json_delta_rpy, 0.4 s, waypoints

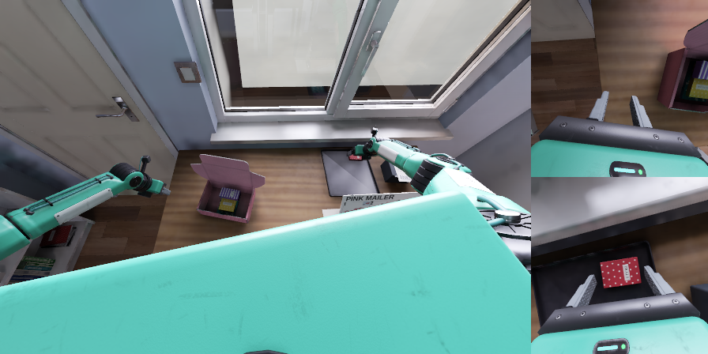R 627 -648 39, 40 -10 -91, -25 -97 0, 90. L 558 351 147, 18 -9 -98, -42 -91 0, 40. Base. Head -12 60. Camera 121 -15 889, 48 -10 -87, -21 -98 0

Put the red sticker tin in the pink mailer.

{"right": {"position": {"x": -1.5, "y": -0.8, "z": -13.5}, "rotation": {"roll": -0.2, "pitch": -0.1, "yaw": -0.6}, "grip": 0.63}, "left": {"position": {"x": -0.6, "y": 0.2, "z": 0.3}, "rotation": {"roll": 0.0, "pitch": -0.6, "yaw": 0.0}}, "base": {"forward": 0.4, "left": 0.1, "turn_left": 0.0}, "head": {"pan": 0.3, "tilt": -0.3}}
